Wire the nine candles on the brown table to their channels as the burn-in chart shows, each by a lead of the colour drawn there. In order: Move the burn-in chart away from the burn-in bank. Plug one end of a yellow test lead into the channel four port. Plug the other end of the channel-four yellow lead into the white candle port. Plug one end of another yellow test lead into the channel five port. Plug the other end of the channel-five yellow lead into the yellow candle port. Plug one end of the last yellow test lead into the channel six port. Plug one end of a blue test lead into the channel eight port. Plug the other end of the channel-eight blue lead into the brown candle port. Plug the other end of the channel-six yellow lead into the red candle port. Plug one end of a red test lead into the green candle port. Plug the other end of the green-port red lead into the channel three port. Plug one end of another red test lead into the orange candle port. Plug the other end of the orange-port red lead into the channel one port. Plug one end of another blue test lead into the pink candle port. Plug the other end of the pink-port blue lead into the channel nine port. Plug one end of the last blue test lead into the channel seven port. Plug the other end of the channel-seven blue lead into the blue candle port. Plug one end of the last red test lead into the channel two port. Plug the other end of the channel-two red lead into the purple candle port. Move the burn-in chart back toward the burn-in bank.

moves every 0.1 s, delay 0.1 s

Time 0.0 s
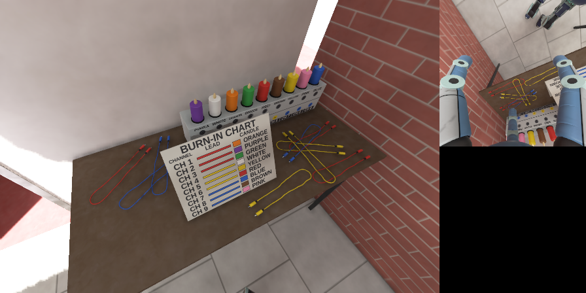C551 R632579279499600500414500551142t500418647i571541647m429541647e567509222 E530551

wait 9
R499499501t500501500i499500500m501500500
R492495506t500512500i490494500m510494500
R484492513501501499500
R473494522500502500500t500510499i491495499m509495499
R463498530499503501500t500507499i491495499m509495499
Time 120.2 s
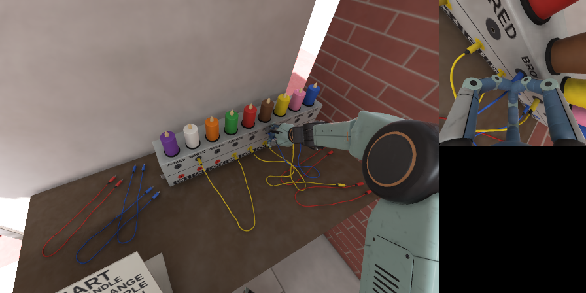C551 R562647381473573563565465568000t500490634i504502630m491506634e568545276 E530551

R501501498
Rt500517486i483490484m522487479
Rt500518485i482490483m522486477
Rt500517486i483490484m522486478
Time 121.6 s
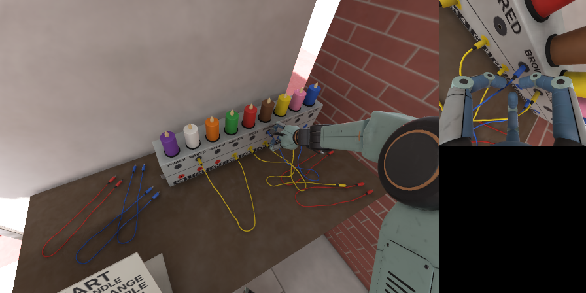C551 R565644375473572564565465568024t500480632i517510632m483510632e569541272 E530551

R522486476498509501500
R528490473496516502500
R530495474495522503500
R529500478494526503500
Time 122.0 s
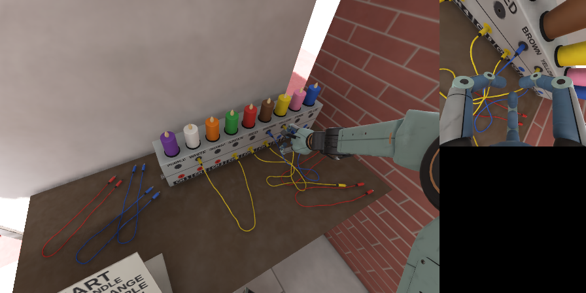C551 R575639364483574565577469556024t500480632i517510633m483510633e570533264 E530551

R526504482494527502500
R524506484495528500500
R521507485495527496500
R518507487496526493500
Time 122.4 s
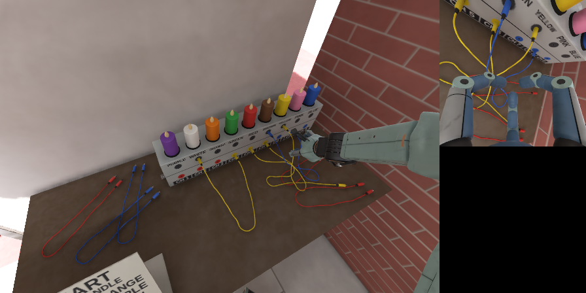C551 R586640357503578562592474528024t500480632i517510633m483510633e569528260 E530551

R519508487497527494500
R521509487499529497500
R523511487500529499500
R523512487501528500500
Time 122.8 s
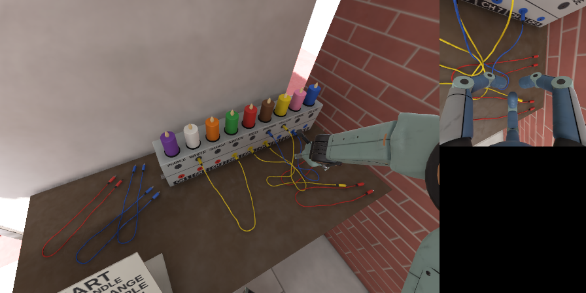C551 R597644350534580550594468486024t500480632i517510633m483510633e566529261 E530551

R523512488501529501500
R522512489500529501500
R522514489500529500500
R522515489500528500500
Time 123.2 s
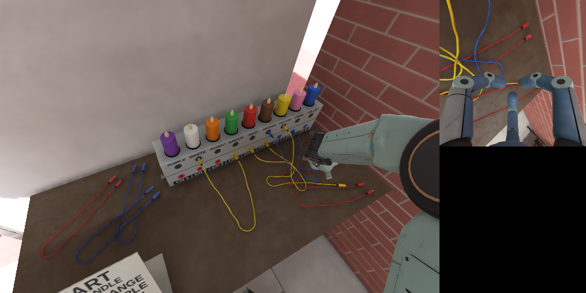C551 R608649344551580532580470448024t500480632i517510633m483510633e566533266 E530551

R522515489500528500500
R522516489500528500500
R520516491500525499500
R518516493500521499500
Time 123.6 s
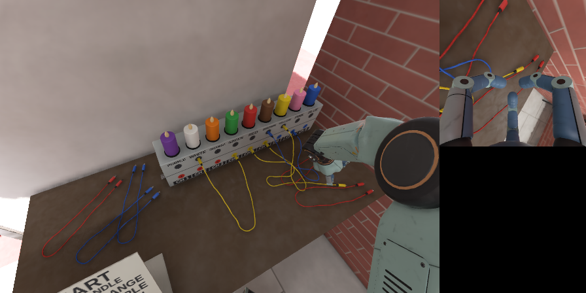C551 R617656339559580509552470420024t500480632i517510633m483510633e569542273 E530551

R516515494500515500500
R513513496500510500500
R507508498
R502503499
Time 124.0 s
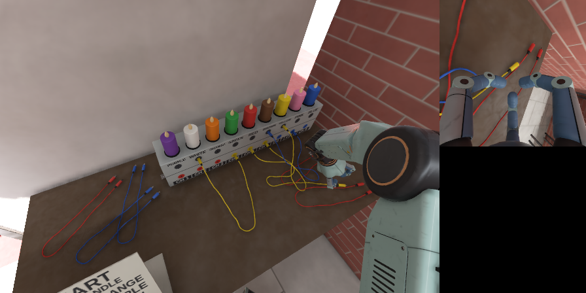C551 R624662336560580496534470411024t500480632i517510633m483510633e572550278 E530551

hold
hold
R508505500
R517510499500501500500
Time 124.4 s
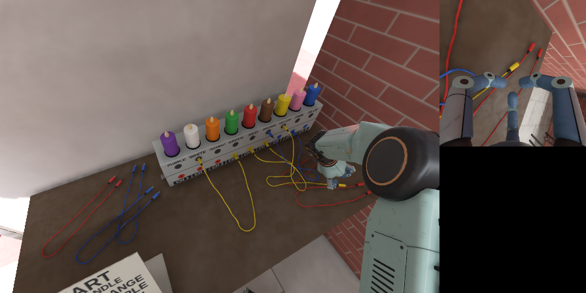C551 R624662336560580496534470411024t500480632i517510633m483510633e572551278 E530551

R524514498
R527516498500501500500
R528518497
R526518497500501500500
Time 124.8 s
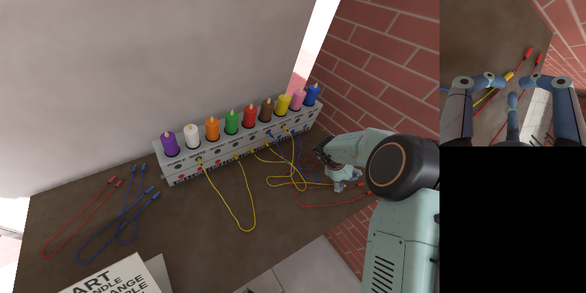C551 R635669335560580495533470410024t500480632i517510633m483510633e578556280 E530551

R522516498
R517514499
R511511499501500499500
R506508499
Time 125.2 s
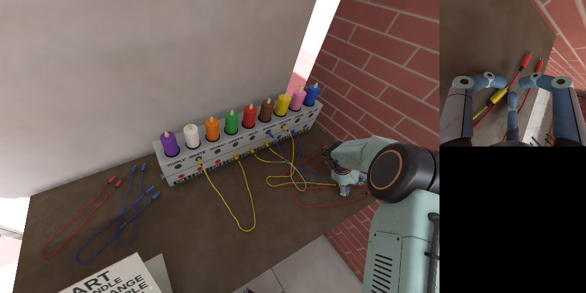C551 R644675334560580494532470410024t500480632i517510633m483510633e583563281 E530551

R498504500
R492503500
R487503501t500500501
R485502501499500500500
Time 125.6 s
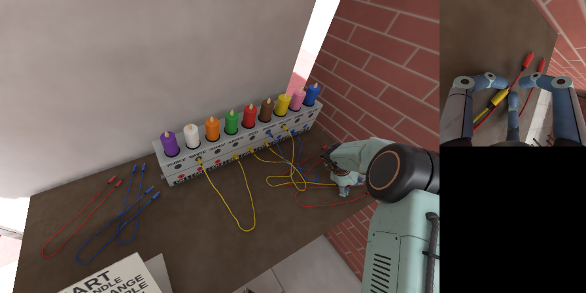C551 R642676334560580495531471410022t500481632i517510633m484510632e583564281 E530551

R485502501t500498502m498499501
R486502502
R486503501m498499501
R487503501t500497501
